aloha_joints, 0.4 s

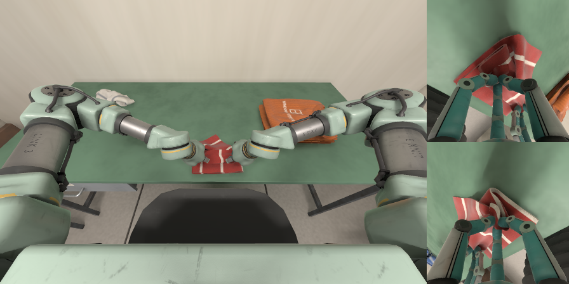R joints 89 35 -112 135 -158 82 85, 420 -88 847, 39 21 -90, -92 0 -40, 5, tips 0 -13 145, 7 5 144, -10 4 144. L joints 88 28 -111 133 -159 85 88, 421 51 847, 39 -21 -89, 92 0 40, 2, tips 0 9 146, 8 -4 143, -8 -5 146. Torso joints 336. Base. Head 0 52. Camera 101 0 1363, 61 0 -79, 0 -100 0
[1.544, 0.489, -1.945, 2.319, -2.773, 1.486, 1.537, 0.02, 0.000, 0.009, 0.146, 0.008, -0.004, 0.143, -0.008, -0.005, 0.146, 1.553, 0.609, -1.960, 2.358, -2.756, 1.436, 1.481, 0.04, 0.000, -0.013, 0.145, 0.007, 0.005, 0.144, -0.010, 0.004, 0.144, 0.336, 0.000, 0.000, 0.000, 0.000, 0.909]

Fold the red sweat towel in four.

[1.604, 0.513, -1.873, 2.262, -2.567, 1.435, 1.439, 0.26, 0.000, -0.021, 0.123, -0.022, 0.012, 0.115, 0.030, 0.017, 0.108, 1.620, 0.622, -1.896, 2.299, -2.546, 1.390, 1.384, 0.22, 0.000, 0.016, 0.125, -0.027, -0.016, 0.111, 0.022, -0.012, 0.115, 0.336, 0.000, 0.000, 0.000, -0.003, 0.908]
